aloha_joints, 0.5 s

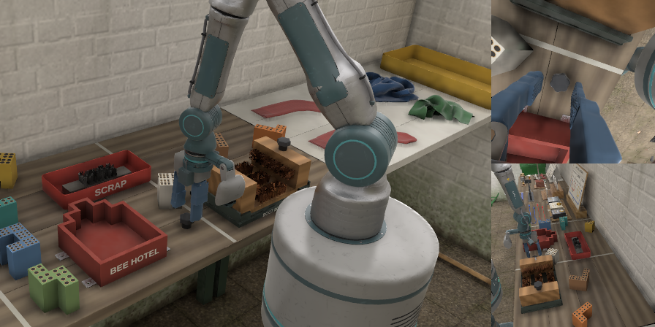R joints -26 31 138 -1 11 -68, 346 154 49, -1 -1 -100, -100 -8 1, 50. Torso joints 247. Base. Camera -560 900 843, 62 -62 -48, -66 -75 11
[-0.456, 0.545, 2.414, -0.014, 0.190, -1.183, 0.56, 0.247, 0.000, 0.000, 0.000]

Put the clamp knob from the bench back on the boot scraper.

[-0.449, 0.625, 2.398, 0.018, 0.116, -1.222, 0.56, 0.247, 0.000, 0.000, 0.000]
